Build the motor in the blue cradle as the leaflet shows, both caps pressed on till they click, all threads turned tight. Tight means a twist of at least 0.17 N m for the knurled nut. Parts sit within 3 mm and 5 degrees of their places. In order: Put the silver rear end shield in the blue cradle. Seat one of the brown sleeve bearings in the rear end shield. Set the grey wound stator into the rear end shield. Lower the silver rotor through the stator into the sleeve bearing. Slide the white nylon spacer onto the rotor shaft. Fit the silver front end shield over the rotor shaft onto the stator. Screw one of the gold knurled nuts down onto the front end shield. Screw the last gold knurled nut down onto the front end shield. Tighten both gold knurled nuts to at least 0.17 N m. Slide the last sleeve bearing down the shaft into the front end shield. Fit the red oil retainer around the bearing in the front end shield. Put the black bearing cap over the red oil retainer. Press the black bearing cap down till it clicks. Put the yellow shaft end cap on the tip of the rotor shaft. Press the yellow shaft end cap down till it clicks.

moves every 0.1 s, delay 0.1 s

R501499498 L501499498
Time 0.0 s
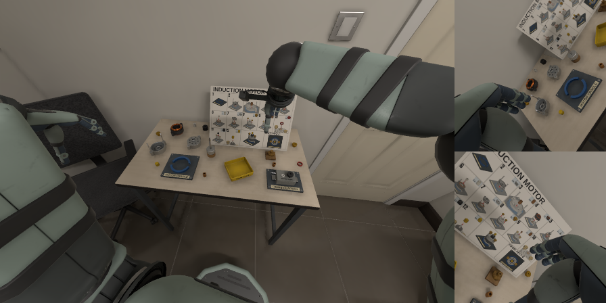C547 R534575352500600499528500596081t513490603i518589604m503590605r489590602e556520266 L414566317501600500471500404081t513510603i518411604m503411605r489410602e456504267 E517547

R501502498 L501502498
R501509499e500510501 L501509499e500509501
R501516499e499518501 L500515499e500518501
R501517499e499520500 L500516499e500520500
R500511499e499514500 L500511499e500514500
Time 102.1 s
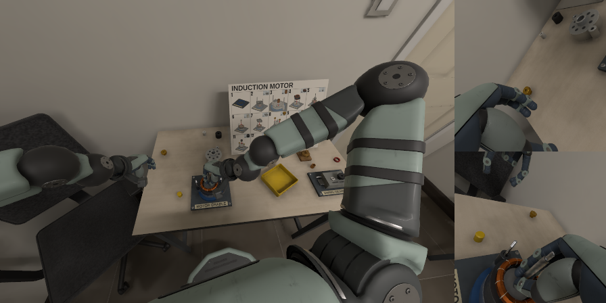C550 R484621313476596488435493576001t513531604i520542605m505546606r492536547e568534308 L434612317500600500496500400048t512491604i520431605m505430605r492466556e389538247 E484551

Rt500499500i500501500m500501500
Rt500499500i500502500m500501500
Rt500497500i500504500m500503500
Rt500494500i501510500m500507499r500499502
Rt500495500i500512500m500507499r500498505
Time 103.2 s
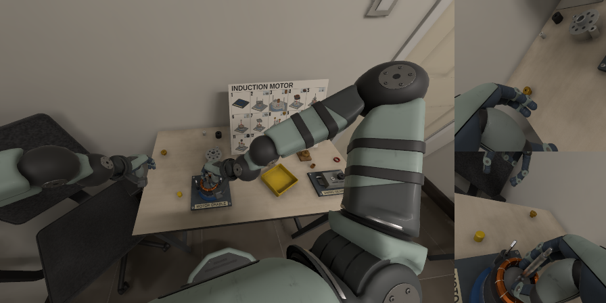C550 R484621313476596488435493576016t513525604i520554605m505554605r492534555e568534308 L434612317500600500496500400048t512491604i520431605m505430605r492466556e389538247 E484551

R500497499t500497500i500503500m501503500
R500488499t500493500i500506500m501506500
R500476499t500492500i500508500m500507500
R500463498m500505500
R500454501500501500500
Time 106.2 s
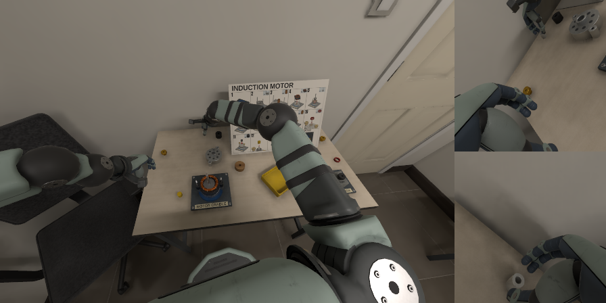C551 R471635391475597497488500599032t512517604i520562605m505561605r492534555e530560318 L434612317500600500496500400048t512491604i520431605m505430605r492466556e389538246 E484551

hold
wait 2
Rt500503500i500498500m500497500
Rt500505500i500497500m500495500
Ri500497500
Rt500504500i500496500m500495500
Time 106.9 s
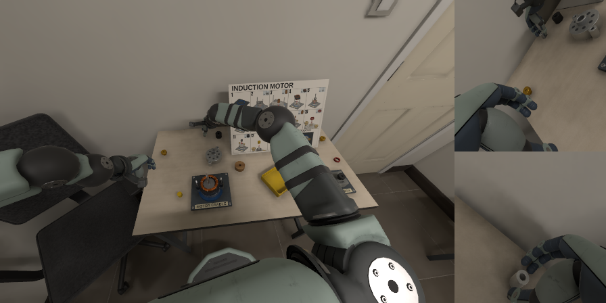C550 R471636391475597497489500599026t512520604i520560605m505558605r492534555e530561318 L434612317500600500496500400048t512491604i520431605m505430605r492466556e389538246 E484551

Rt500503500m500495500
Rt500503500i500497500m500495500
Rt500503500i500497500m500495500
Rt500503500i500497500m500495500
Rt500504500i500497500m500495500
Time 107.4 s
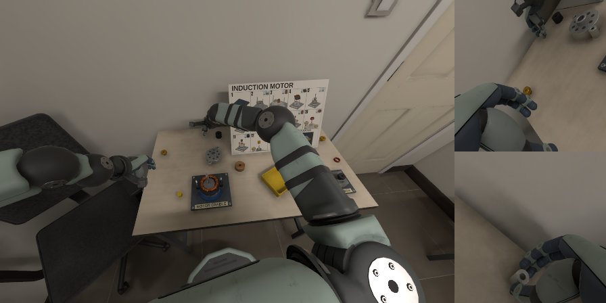C550 R471636391475597497489500599016t513525604i520555605m505551605r492534555e530561318 L434612317500600500496500400048t512491604i520431605m505430605r492466556e389538246 E484551

Rt500499500i500497500m500500499
Ri500497500m500501499
Ri500497501
Ri500496500
Ri500495500
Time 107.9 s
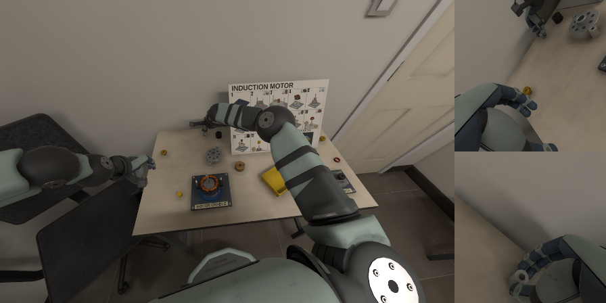C550 R471636391475597497489500599015t513523604i520551606m506551605r492534555e530561318 L434612317500600500496500400048t512491604i520431605m505430605r492466556e389538246 E484551

Rt500502500i500498500
Rt501507498i499498499m500498499r500500499
Rt501506499i499499499r500500497
Rt501506499i499498499
Rt500504499i500496499
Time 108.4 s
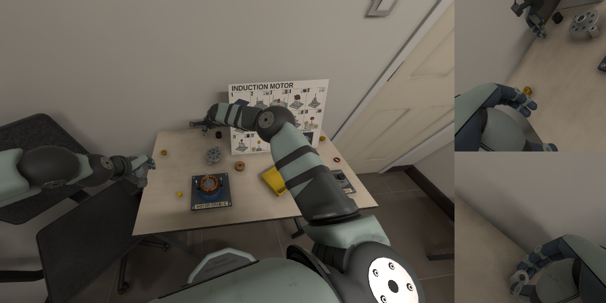C550 R471636391475597497489500599013t513525604i520550606m506550604r492534554e530561318 L434612317500600500496500400048t512491604i520431605m505430605r492466556e389538246 E484551

Rr500501498
Rt500505499i499496499
hold
Rt501505499r500500499
R502495496
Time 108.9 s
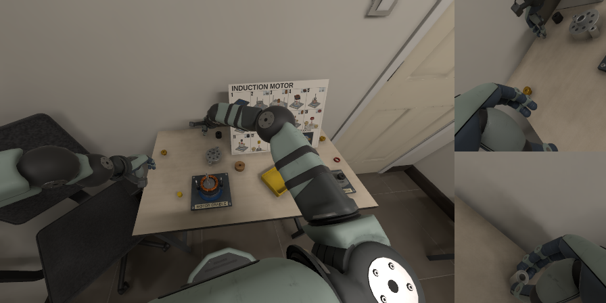C550 R471636391475597497489500599013t512525604i520550606m506550604r492535551e530561318 L434612317500600500496500400048t512491604i520431605m505430605r492466556e389538246 E484551

R502487491500499500500
R504480481500496500500e517481500
R506477469500493500500
R507476459500491500500
R508477453500490500500
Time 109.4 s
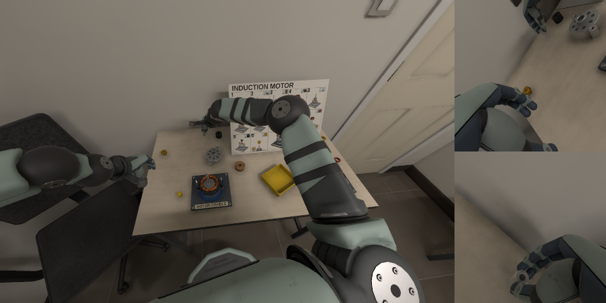C551 R473628381475597496482500598013t512525604i520550606m506550604r492535551e540549317 L434612317500600500496500400048t512491604i520431605m505430605r492466556e389538246 E484551

R508478451500489499500t501506499m500498500r500500499
R508478451499489499500i500496499
R508478451499490499500t501507498i500495498m499497499
R508478451499490500500r500501499
R508479451500489500500e524482487
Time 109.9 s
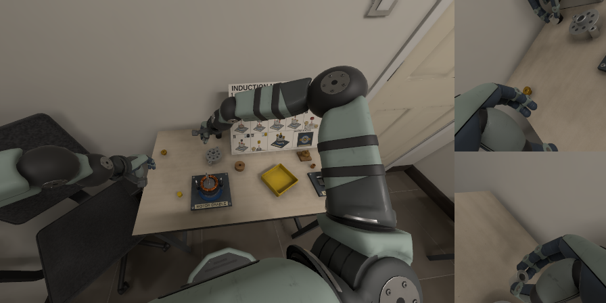C550 R477616356477597491464500593012t512525604i521549605m505550605r492535550e554534311 L434612317500600500496500400048t512491604i520431605m505430605r492466556e389538246 E484551

R508478451500489499500r500501499e523484486
R508478451499489499500
R507478451499489499500t501506499
R508478451500489499500t501507499
R508478452500490499500
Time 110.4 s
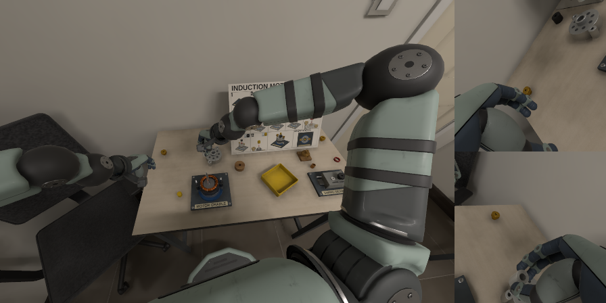C550 R481605331480597487446500584012t512525604i521549605m505549604r492536549e565525301 L434612317500600500496500400048t512491604i520431605m505430605r492466556e389538246 E484551

R507482457500491500500
R505489465499493500500
R504494477499496500500t501505498i499497499m501499500
R502498489r500499501
Rt501505499
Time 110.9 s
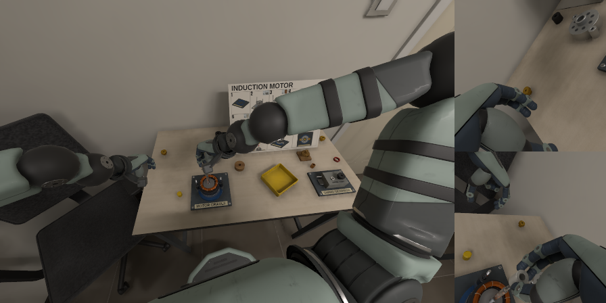C550 R484598314483597485437501577012t512525604i521550605m505549605r492536549e570520295 L434612317500600500496500400048t512491604i520431605m505430605r492466556e389538247 E484551

hold
hold
R500504499503499496500
R499508500506499493500
R499506500505500495500
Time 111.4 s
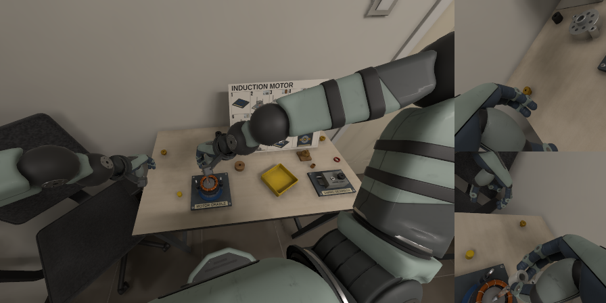C550 R483600313486598487436501577012t512525605i521550605m506550605r492535549e566518295 L434612317500600500496500400048t512491604i520431605m505430605r492466556e389538247 E484551

hold
hold
R502500499500500500500
hold
R501500499499500499500
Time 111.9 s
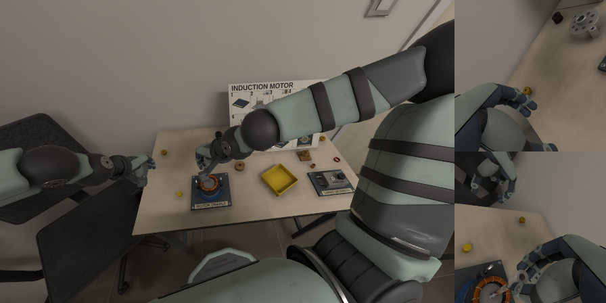C550 R483601314489599490436501577012t512525605i521550605m506550605r492535549e564518294 L434612317500600500496500400048t512491604i520431605m505430605r492466556e389538247 E484551

R501500499
R501502499499500499500
R502505499
R502507499
R501509499
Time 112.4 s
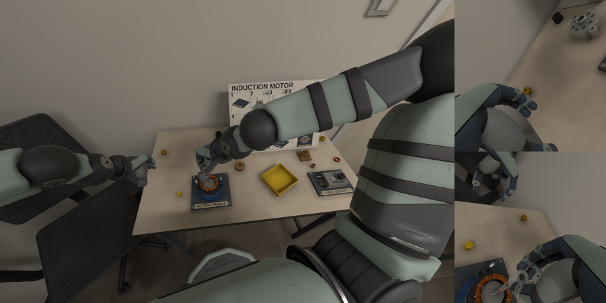C550 R484603314491599488436503577012t512525605i521550605m506550605r492535549e564518295 L434612317500600500496500400048t512491604i520431605m505430605r492466556e389538247 E484551

R501510499
R501510500
hold
R501501499
hold
